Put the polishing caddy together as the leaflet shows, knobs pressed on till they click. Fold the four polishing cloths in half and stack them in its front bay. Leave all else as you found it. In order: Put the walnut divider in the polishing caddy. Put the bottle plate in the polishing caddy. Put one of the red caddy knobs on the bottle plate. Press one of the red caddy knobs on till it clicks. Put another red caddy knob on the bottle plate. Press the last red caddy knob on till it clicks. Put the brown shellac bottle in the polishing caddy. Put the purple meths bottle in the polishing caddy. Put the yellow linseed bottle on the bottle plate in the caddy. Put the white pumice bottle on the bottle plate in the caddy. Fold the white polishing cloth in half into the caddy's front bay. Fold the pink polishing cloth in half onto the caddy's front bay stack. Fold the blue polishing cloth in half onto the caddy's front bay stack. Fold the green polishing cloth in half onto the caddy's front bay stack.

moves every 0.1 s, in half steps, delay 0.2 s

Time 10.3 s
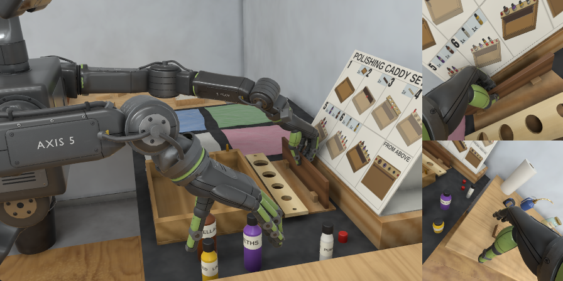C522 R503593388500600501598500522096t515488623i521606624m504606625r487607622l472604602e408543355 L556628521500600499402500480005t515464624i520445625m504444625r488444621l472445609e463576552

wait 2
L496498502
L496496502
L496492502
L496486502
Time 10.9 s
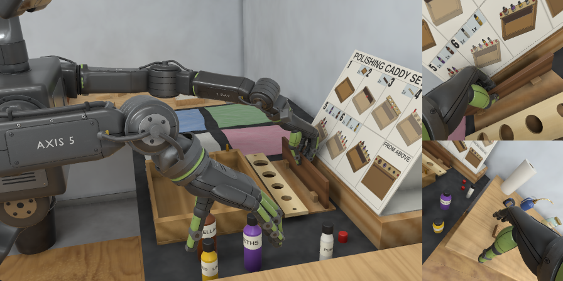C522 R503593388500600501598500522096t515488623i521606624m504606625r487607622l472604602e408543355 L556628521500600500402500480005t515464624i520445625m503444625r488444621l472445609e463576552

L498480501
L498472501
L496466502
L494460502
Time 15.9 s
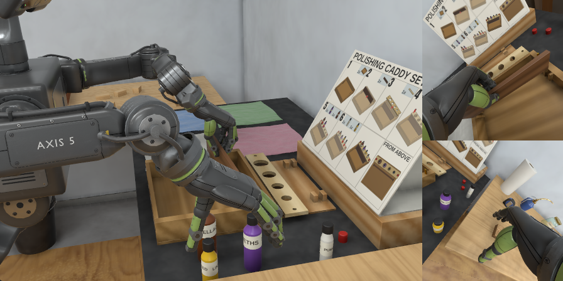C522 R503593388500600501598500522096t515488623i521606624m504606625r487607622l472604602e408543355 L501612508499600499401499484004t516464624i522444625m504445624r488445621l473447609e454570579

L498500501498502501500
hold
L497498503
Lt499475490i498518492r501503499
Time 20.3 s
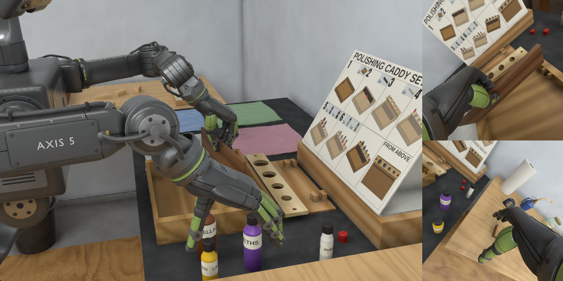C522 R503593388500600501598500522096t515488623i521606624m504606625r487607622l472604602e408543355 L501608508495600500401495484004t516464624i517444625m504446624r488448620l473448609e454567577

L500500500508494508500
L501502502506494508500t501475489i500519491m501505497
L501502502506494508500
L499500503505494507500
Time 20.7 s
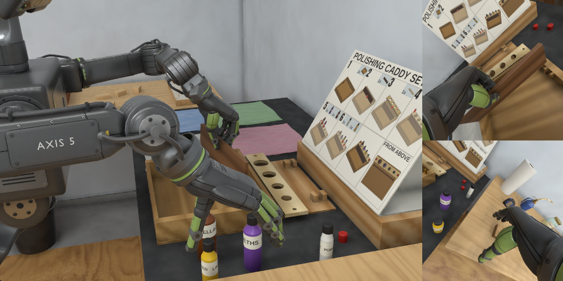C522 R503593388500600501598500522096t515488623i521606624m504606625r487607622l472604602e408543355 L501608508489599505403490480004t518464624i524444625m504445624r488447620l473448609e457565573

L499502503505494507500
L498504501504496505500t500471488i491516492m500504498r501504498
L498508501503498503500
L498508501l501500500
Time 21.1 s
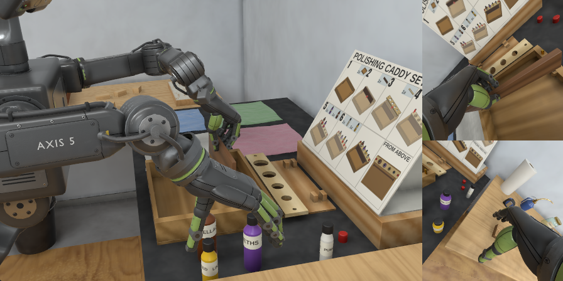C522 R503593388500600501598500522096t515488623i521606624m504606625r487607622l472604602e408543355 L501609508483598508404486475005t517466625i527448624m504445624r488445621l473448609e458564570

L499508503i496516492l502500500
L499504503
hold
L496498502
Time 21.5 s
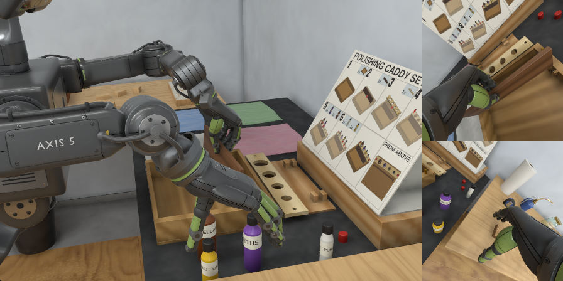C522 R503593388500600501598500522096t515488623i521606624m504606625r487607622l472604602e408543355 L501611508483598509404486475004t515465624i522446625m504445624r488446620l474447609e458565570

Lt502473489i498516493l498499500
hold
hold
L498498501
hold
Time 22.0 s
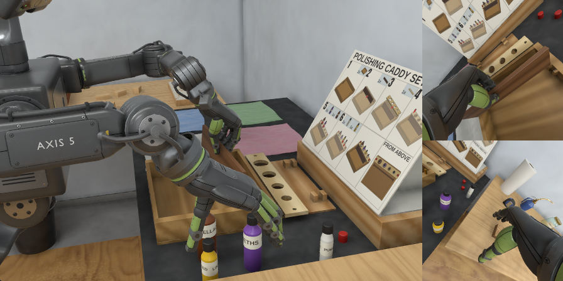C522 R503593388500600501598500522096t515488623i521606624m504606625r487607622l472604602e408543355 L501611508483598509404486475004t515464624i521445625m504445624r488446620l473447609e458565570

L498498501498502496500
L496498502498504494500
L494498502498506494500
L496498502498506494500
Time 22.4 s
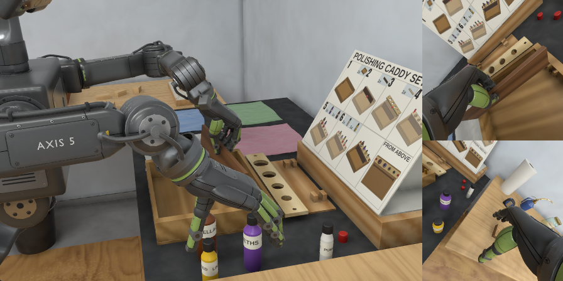C522 R503593388500600501598500522096t515488623i521606624m504606625r487607622l472604602e408543355 L501611508485599508404487476004t515464624i521445625m504445624r488446620l473446609e458566571

L498498501498506494500
L496500502498506494500
L496500502499506494500
L496498502499506494500
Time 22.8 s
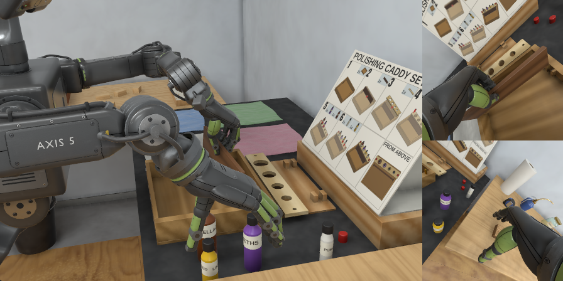C522 R503593388500600501598500522096t515488623i521606624m504606625r487607622l472604602e408543355 L501612508489599507402491481004t515464624i521445625m504445624r488446620l473446609e457566573

L496498502498504496500
L496498502498502496500
L498498501498502496500t502474489m500504499
hold
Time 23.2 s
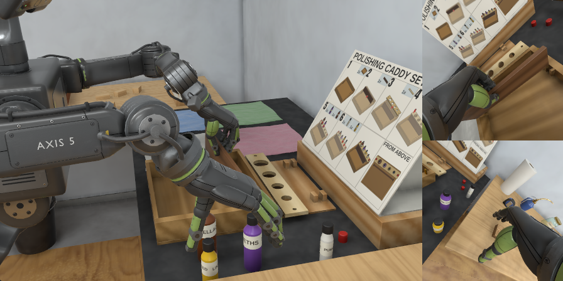C522 R503593388500600501598500522096t515488623i521606624m504606625r487607622l472604602e408543355 L501612508493600507401494484004t515464624i521445625m504445624r488446620l473446609e456567575

hold
hold
L497498503500502500500
L497498503499502498500
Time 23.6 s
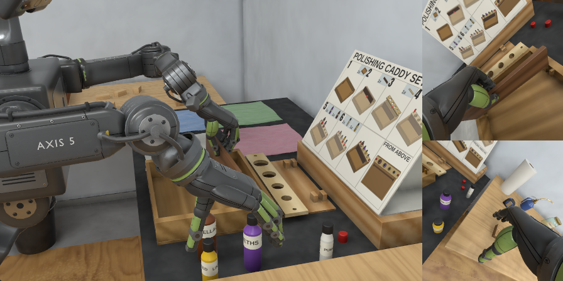C522 R503593388500600501598500522096t515488623i521606624m504606625r487607622l472604602e408543355 L501612508494600506401495485004t515464624i521445625m504445625r488446620l473446609e456567575

L496498502498504496500
L496498500498504496500
L496498502498504496500
L496498502498504496500
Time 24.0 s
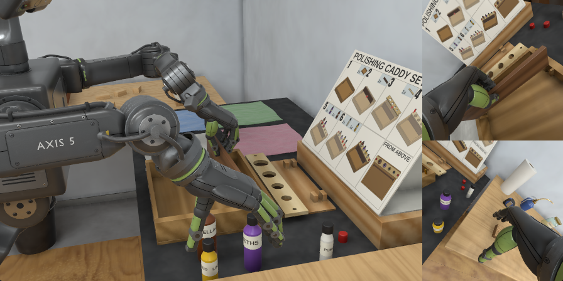C522 R503593388500600501598500522096t515488623i521606624m504606625r487607622l472604602e408543355 L501612508496600506401497487004t515464624i521444625m504445625r488446620l473446609e455567576

L496498502498504496500
L496498502498504496500
hold
L496498502
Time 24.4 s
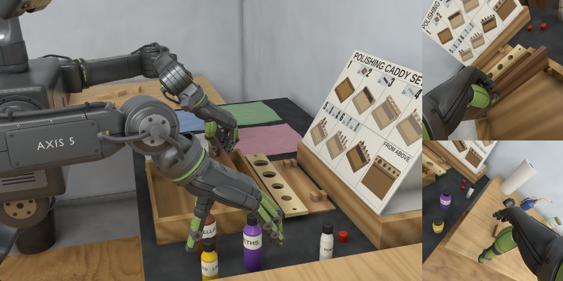C522 R503593388500600501598500522096t515488623i521606624m504606625r487607622l472604602e408543355 L501612508498600505400499490004t515464624i521445625m504445625r488446620l473446609e454568577

hold
Lt502475490r500503498
hold
hold
hold
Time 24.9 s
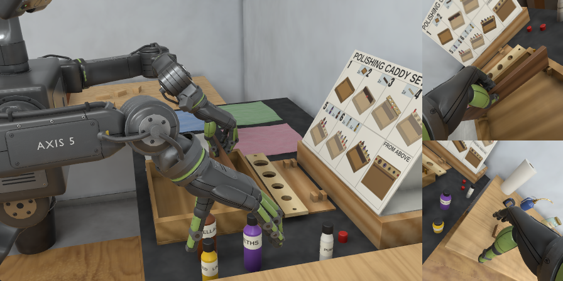C522 R503593388500600501598500522096t515488623i521606624m504606625r487607622l472604602e408543355 L501613508499600505400499491004t515464624i521445625m504445625r488447620l473446609e454568578

L499500503
hold
L499502503
L498502501
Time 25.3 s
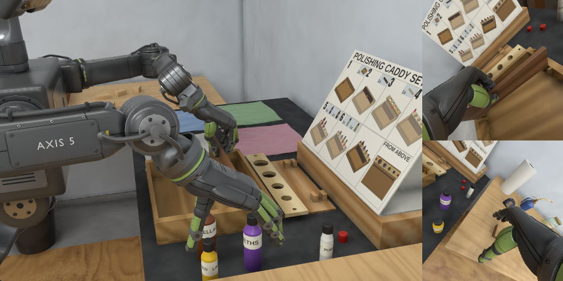C522 R503593388500600501598500522096t515488623i521606624m504606625r487607622l472604602e408543355 L501613508499600505400499491005t515464624i521445625m504445624r488447619l473446609e454568578

L498502501
L497502503
hold
L497500503
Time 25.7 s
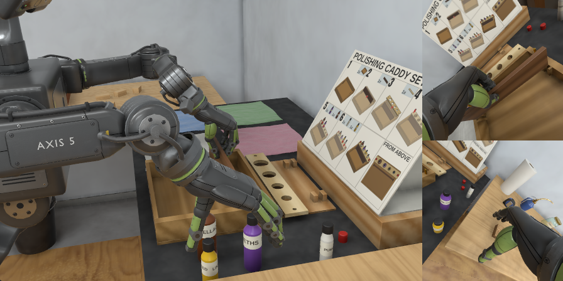C522 R503593388500600501598500522096t515488623i521606624m504606625r487607622l472604602e408543355 L501614508499600505400499491004t515464624i521445625m504445624r488447619l473446609e454569578

L497500503
L497500503
hold
hold
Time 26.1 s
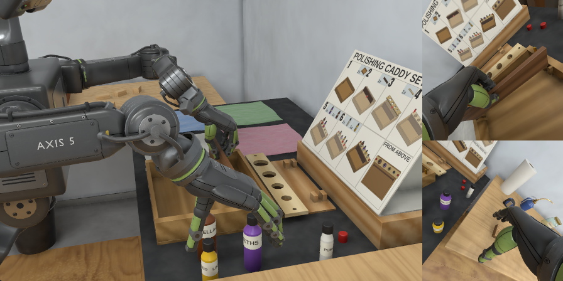C522 R503593388500600501598500522096t515488623i521606624m504606625r487607622l472604602e408543355 L501615508499600505400499491004t515464624i521445625m504445625r488447619l473446609e454569578

hold
L496500502
L496502502
L498504501
L498504501
hold
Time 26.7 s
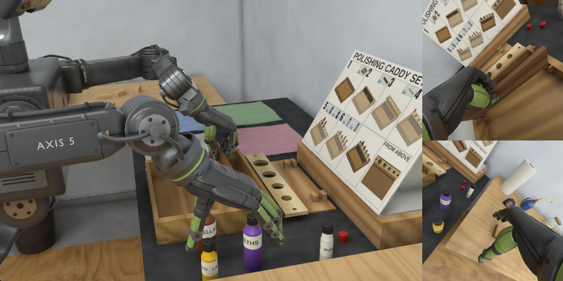C522 R503593388500600501598500522096t515488623i521606624m504606625r487607622l472604602e408543355 L501616508499600505400499491004t515464624i521445625m504445625r488447619l473446609e454570578

L496502502
L496504502
L498506501502500499500
L498506501
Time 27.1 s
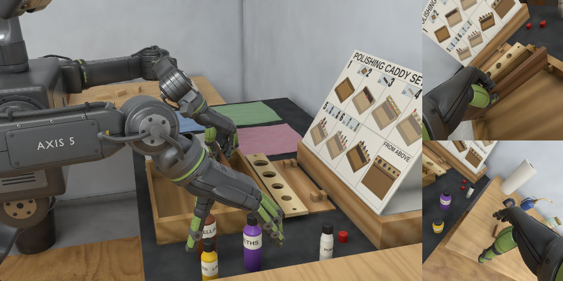C522 R503593388500600501598500522096t515488623i521606624m504606625r487607622l472604602e408543355 L501617508499600505400499491004t515464624i521445625m504445625r488447619l473446609e454570578

hold
hold
hold
L497498503
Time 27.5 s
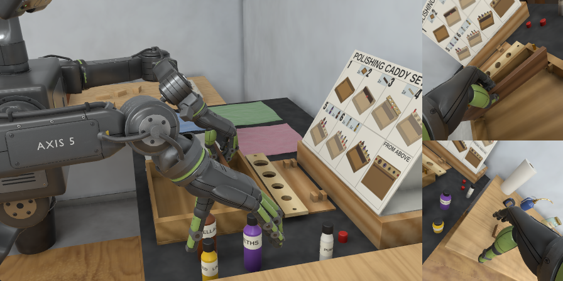C522 R503593388500600501598500522096t515488623i521606624m504606625r487607622l472604602e408543355 L501618508499600506400500491004t515464624i521445625m504445625r488447619l473446609e454571578

L498502501i499518492
L498506501
L498506501
L498506501502500499500
L498506501
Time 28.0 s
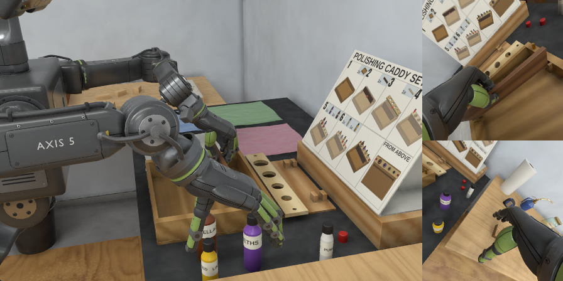C522 R503593388500600501598500522096t515488623i521606624m504606625r487607622l472604602e408543355 L501619508499600506400500491004t515464624i518445625m504445625r488447619l473446609e454571578

L498508501
L498508501501500502500
L496508502
L497508503
